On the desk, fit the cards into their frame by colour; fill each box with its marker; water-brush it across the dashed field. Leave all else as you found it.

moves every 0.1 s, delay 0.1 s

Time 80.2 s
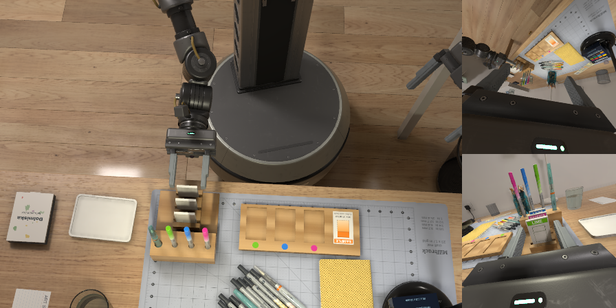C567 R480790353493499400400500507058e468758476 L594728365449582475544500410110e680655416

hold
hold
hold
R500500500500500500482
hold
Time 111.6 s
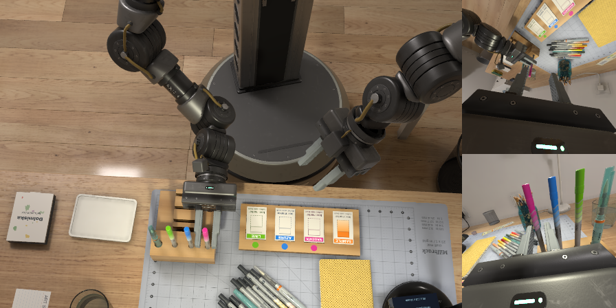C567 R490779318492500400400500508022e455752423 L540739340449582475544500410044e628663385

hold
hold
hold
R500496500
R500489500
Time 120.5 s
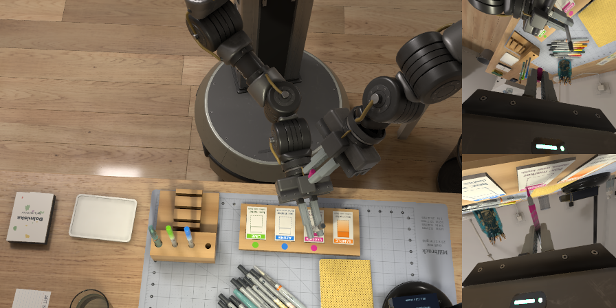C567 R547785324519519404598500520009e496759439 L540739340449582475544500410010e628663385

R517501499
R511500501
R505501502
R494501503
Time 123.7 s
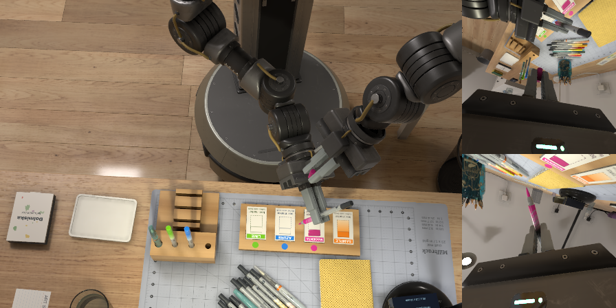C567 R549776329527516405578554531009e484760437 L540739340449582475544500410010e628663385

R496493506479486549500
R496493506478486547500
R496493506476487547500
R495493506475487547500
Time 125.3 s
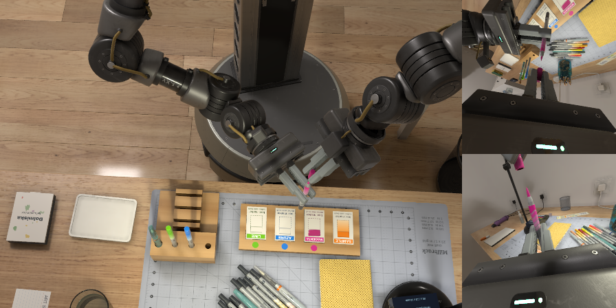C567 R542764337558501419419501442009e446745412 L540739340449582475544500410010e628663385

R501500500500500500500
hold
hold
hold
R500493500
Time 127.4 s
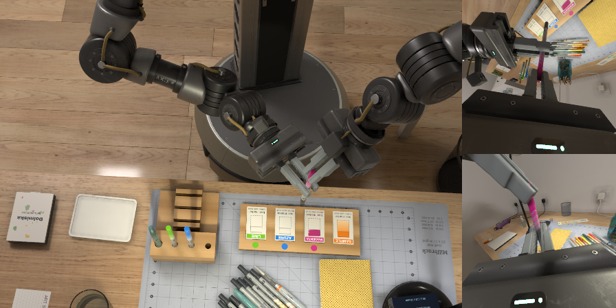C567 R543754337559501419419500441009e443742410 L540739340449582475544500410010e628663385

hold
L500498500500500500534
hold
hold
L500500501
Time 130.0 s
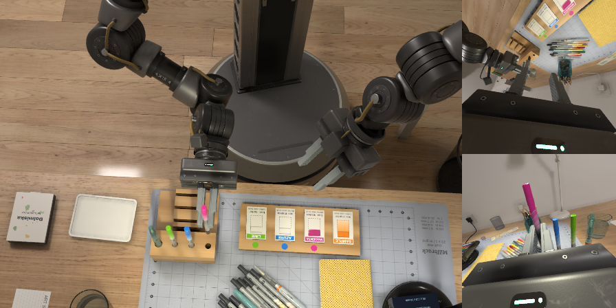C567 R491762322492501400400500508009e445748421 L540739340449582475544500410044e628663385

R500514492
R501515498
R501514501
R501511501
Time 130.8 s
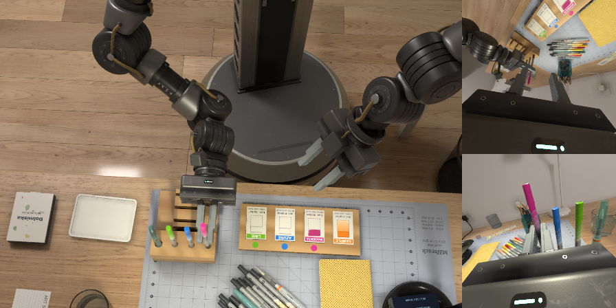C567 R490769317493502400400500508009e448748419 L540739340449582475544500410044e628663385

hold
R500505500
R500511500
R500517500
R499519499
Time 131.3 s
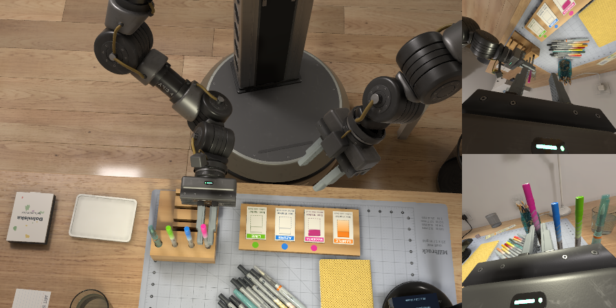C567 R490773317492502400400500508009e450749420 L540739340449582475544500410044e628663385

R499518499
R499515499
R499509500
hold
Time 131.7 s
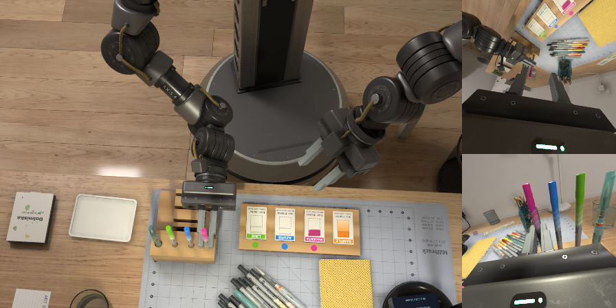C567 R490779317493502400400500507009e453751420 L540739340449582475544500410044e628663385

hold
hold
R500500499500500501513
hold
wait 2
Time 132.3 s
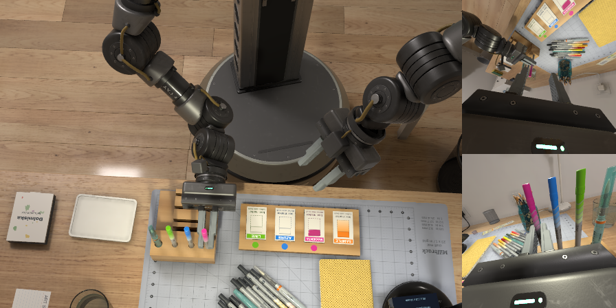C567 R490779317493502400400500507009e453751420 L540739340448582475544500410044e628663385

hold
hold
R501499503
R501500508
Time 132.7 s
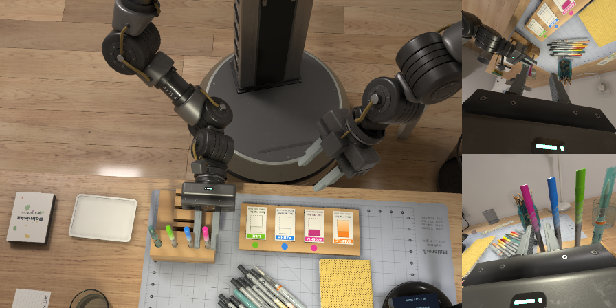C567 R490779317492502400400500508022e453751420 L540739340449582475544500410044e628663385

R499500515
R497500521
R491500521499500500500
R484500516
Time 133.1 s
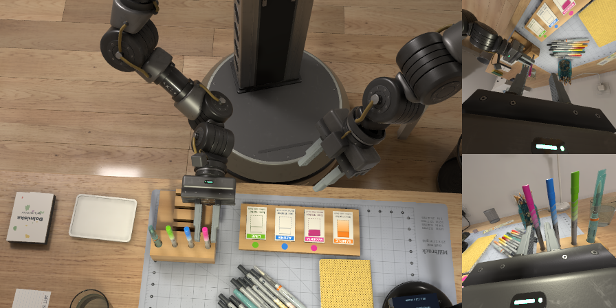C567 R490779322492502400400500508022e451751423 L540739340448582475544500410044e628663385

R480500510498500500500
R483500505
R488501503
hold
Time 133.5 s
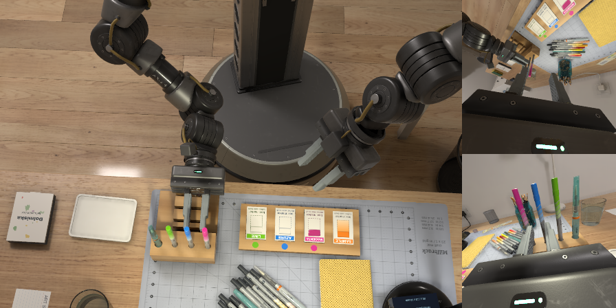C567 R483779327493500400400500507022e445750427 L539739340449582475544500410044e628663385

hold
hold
R500500496
R499500491
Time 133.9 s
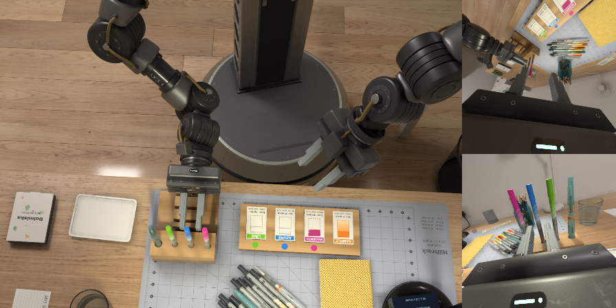C567 R482779327493500400400500507022e444750427 L540739340449582475544500410044e628663385

R499499484
R499499480500501500500
R499499481
R500500486
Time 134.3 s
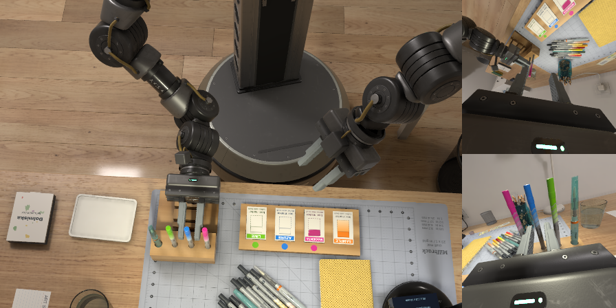C567 R482779321492500400400500508022e446750424 L540739340449582475544500410044e628663385

R500500494
R500500498
hold
hold
R500500500500500500478
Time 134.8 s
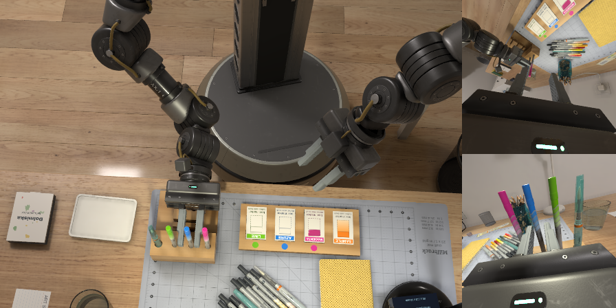C567 R481779318492500400400500508022e447749422 L539739340449582475544500410044e628663385

hold
hold
hold
R501496500
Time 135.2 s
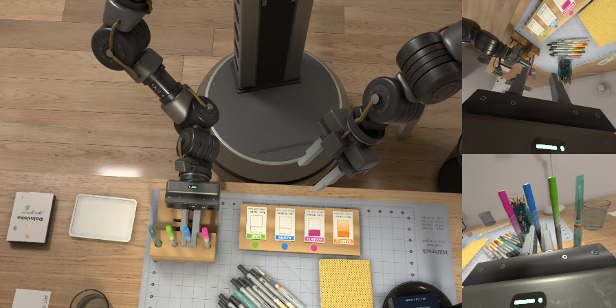C567 R481779318492500400400500508009e447749422 L540739340449582475544500410044e628663385

R501489500
R500479500
R500470500e483490494
R500466504
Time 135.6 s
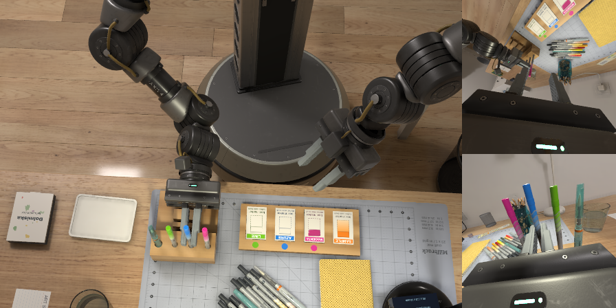C567 R482775318492500400400500508009e445748422 L540739340449582475544500410044e628663385

R500467509
R503476519500499500500
R509486529499498500500
R523495530499493500500
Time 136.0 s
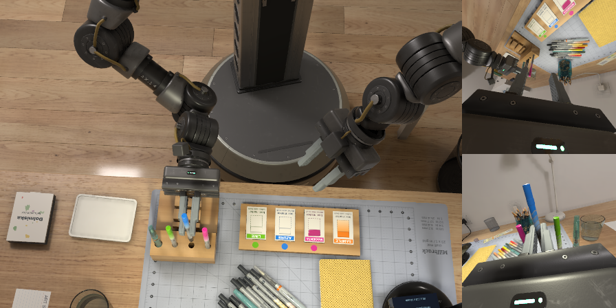C567 R482763322492500400400500508009e439745422 L540739340449582475544500410044e628663385

R539499523499487500500
R553500514500482500500
R559502510500480500500
R562502509500479500500e505497486
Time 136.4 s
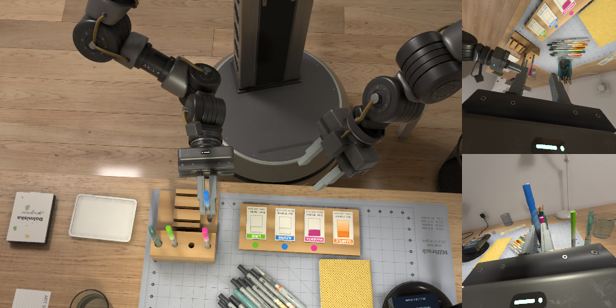C567 R498762331510500400400500490009e439746424 L540739340449582475544500410044e628663385

R562501509500479500500
R562501509500478500500
R561502509500478500500
R559501509500479500500
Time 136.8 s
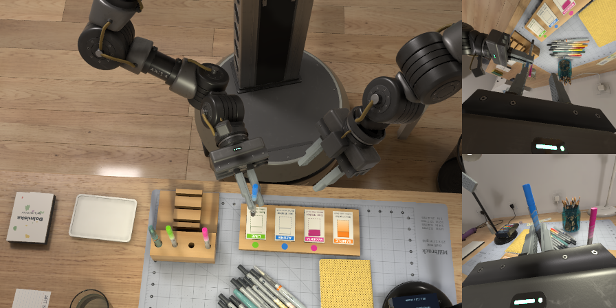C567 R519763334533500406406500467009e441745420 L540739340449582475544500410044e628663385

R555498509500481500500
R543491508500485501500
R526482505500490501500
R511478502
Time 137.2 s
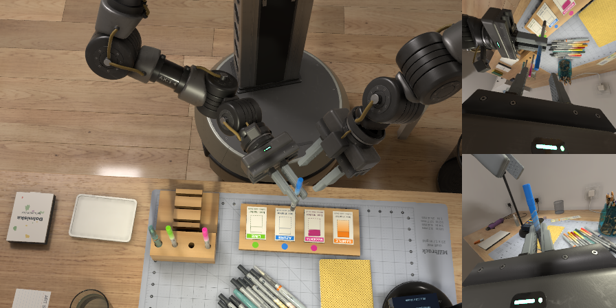C567 R541761337556499417417499444009e445744412 L540739340449582475544500410044e628663385

R502479501
R500485500
hold
hold
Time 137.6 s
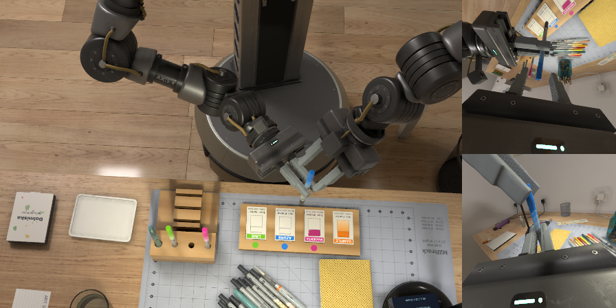C567 R542754337558500419419499442009e443742410 L539739340449582475544500410044e628663385

hold
hold
L500500500500500500460
L500500500500500500460
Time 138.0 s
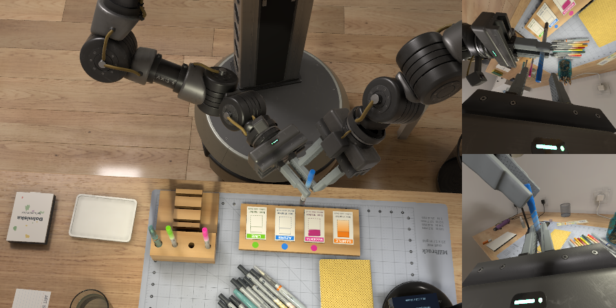C567 R542754337558500419419499442009e443742410 L540739340449582475544500410044e628663385

L500500500500500500460
hold
hold
hold
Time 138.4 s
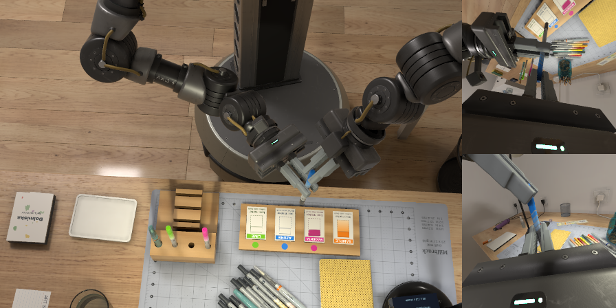C567 R542754337558500419419499442009e443742410 L540739340449582475544500410010e628663385

hold
R500502500
R500506500
R500514501
R500522501502500499500e505504502
R500525500506501493500
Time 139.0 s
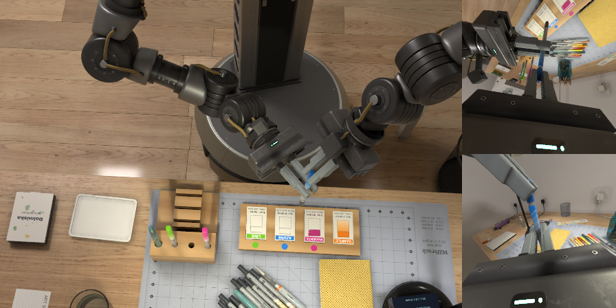C567 R542757337558500419419499442009e444742411 L539739340449582475544500410010e628663385

R499522497511503486500
R497518496520505475500
R496513495527506466500
R495509495530508461500
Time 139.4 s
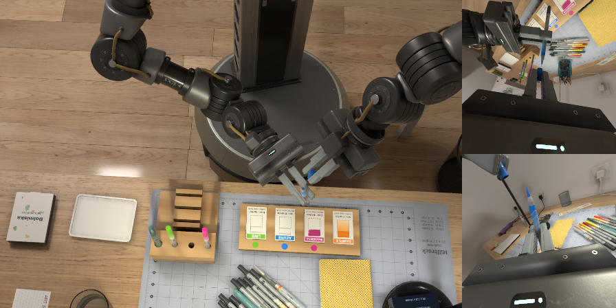C567 R542765336555501417420529448009e447746414 L540739340448582475544500410010e628663385

R496508495531509459500
R496508495530509458500
R496508494529510456500
R495509494527511456500
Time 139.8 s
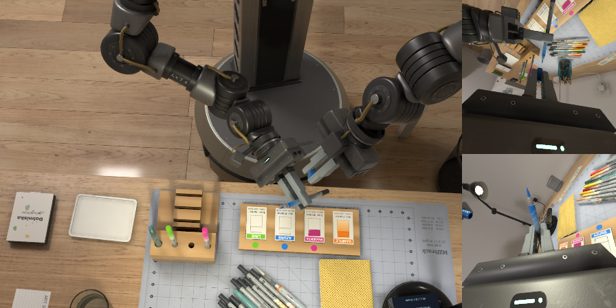C567 R540769334546507412455587483009e453752422 L540739340449582475544500410010e628663385

R496508495526511455500e517510516
R496508495525512455500
R495508494524512455500
R495509495523513454500
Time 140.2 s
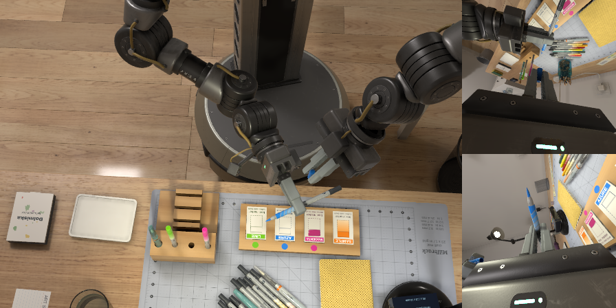C567 R538772332537511408513598517009e460756429 L540739340449582475544500410010e628663385

R495508495522513453500
R496508496521514453500
R496508495519514453500
R496508495518515453500
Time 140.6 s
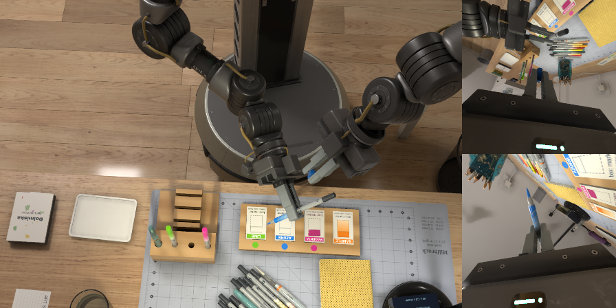C567 R536775330528515405571563532009e470759436 L539739340449582475544500410010e628663385

R496509495517515454500
R496510495514514458500
R497511497511512465500e520502509
R497510498507507479500e512501504
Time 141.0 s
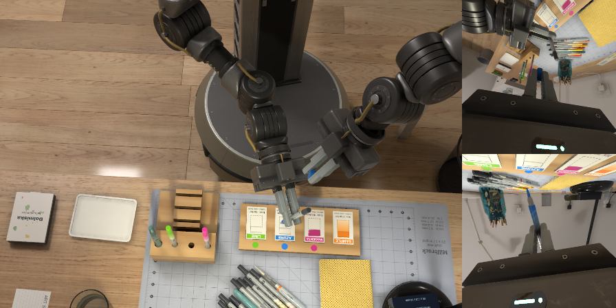C567 R535779328520519404597509522009e480760442 L540739340449582475544500410010e628663385

R498509499503503490500e505500501
R499506500
hold
R501500500500500500500
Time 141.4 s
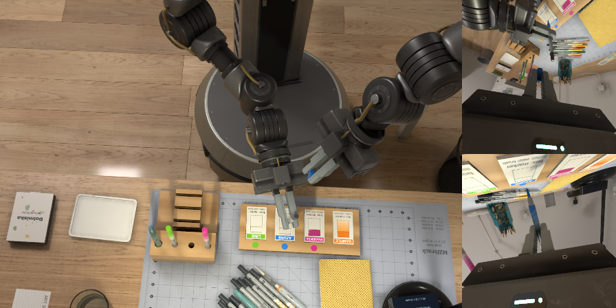C567 R534782328519520404598499520009e481760442 L539739340449582475544500410010e628663385

hold
hold
hold
R495503495
R492506490500501501500
